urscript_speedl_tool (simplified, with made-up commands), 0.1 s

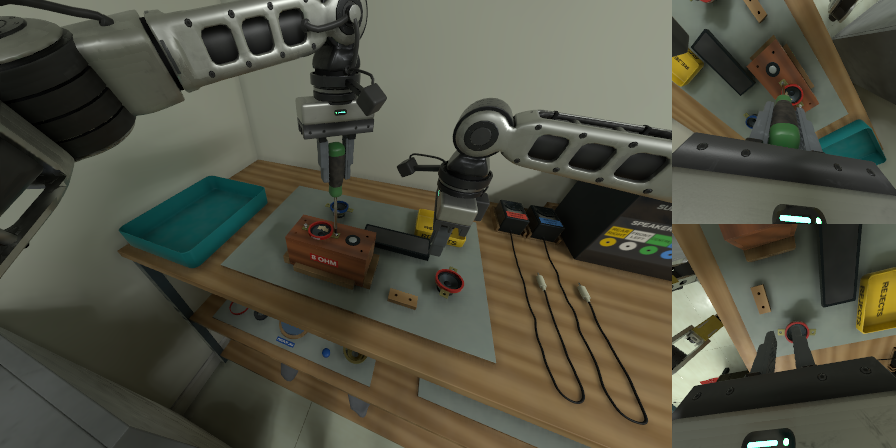R 189 299 299, 1 100 0, 36 -1 93, 22. L -1 190 370, 0 100 1, -95 0 -31, 29. Base. Head 0 40. Camera 1294, 0 64 77, 100 0 0

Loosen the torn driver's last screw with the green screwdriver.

right: speedl(in_tool([0.000, 0.000, 0.000, 0.00, 0.00, 0.00]), a=5)
right: rq_move(203)
left: speedl(in_tool([0.001, -0.002, 0.040, 0.01, 0.05, 0.41]), a=5)
left: rq_move(255)
set_base([0.000, 0.000, 0.00])
set_head([0.00, 0.00])
